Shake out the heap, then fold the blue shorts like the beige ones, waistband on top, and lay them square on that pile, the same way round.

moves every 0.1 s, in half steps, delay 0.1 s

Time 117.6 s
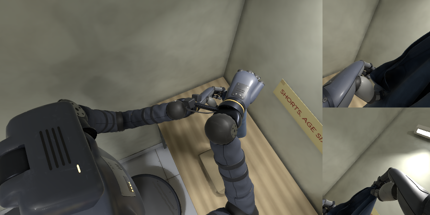C562 R551647342539576551538436567000t517539625i522554627m503548626r488547622l472549609e545688254 L550699353588542479476500403049t515485624i521421625m504421625r488420622l473419609e434722347

hold
hold
hold
hold
hold
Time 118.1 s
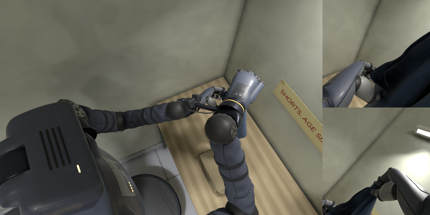C562 R551647342539576551538436567000t517539625i522554627m503548626r488547622l472549609e545688254 L550699353588542479476500403049t515485624i521421625m504421625r488420622l473419609e434722347

hold
hold
hold
L498498499t500497500i500503500m500504500r500503500l500503500
Lt500495500i500505500m500505500r500505500l500504500
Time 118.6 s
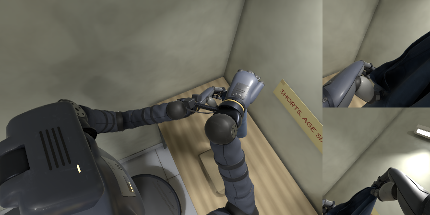C562 R551647342539576551538436567000t517539625i522554627m503548626r488547622l472549609e545688254 L550699353588542479476500403049t515485624i521421625m504421625r488420622l473419609e434722347

L498498499t500495500i500505500m500505500r500505500l500504500
L498498499t500496500i500505500m500505500r500505500l500504500
L498496499t500496500i500505500m500505500r500505500l500504500
Lt500496500i500505500m500505500r500505500l500504500
